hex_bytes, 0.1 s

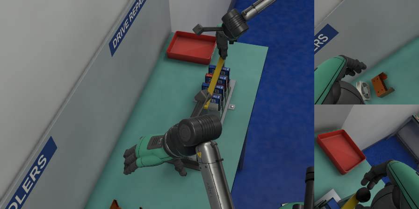R 134 894 977, 0 100 1, -2 -1 100, 36, tips 15 21 124, 24 72 125, 6 72 126, -10 40 66, -21 39 59. L -71 771 472, 0 100 0, 95 0 -32, 96, tips 15 12 123, 21 -106 124, 4 -106 125, -13 -107 122, -28 -104 102. Camera 1044, -7 76 65, 100 9 0

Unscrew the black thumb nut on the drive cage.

7F880B803808800A90A0D8008008008008008008008008008008008008008008008037FF800800800801000800800800800800800800800800800800800800800800
